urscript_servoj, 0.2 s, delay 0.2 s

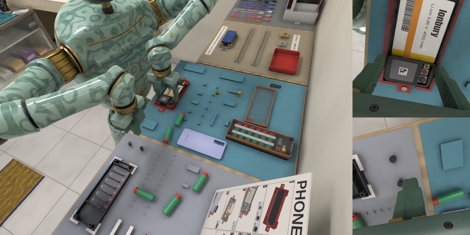R joints 128 52 -103 128 136 -102 90, 421 -198 73, -1 1 -100, -28 96 1, 0. L joints 135 9 -111 123 128 -74 51, 355 9 30, 0 1 -100, 96 27 1, 74. Torso joints 198. Base. Camera 814 -370 610, -47 43 -77, 74 66 -9
servoj([2.2264, 0.9016, -1.8039, 2.2303, 2.3755, -1.7864, 1.5624]) # right
rq_move(255) # right
servoj([2.3475, 0.1559, -1.9440, 2.1512, 2.2424, -1.2858, 0.8839]) # left
rq_move(83) # left
set_torso([0.198])
set_base([0.000, 0.000, 0.0000])

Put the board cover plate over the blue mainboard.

servoj([2.2262, 0.9026, -1.8039, 2.2306, 2.3751, -1.7863, 1.5618]) # right
servoj([2.3529, 0.1460, -1.9345, 2.1449, 2.2446, -1.2833, 0.8895]) # left
rq_move(60) # left
set_base([0.000, 0.000, -0.0004])
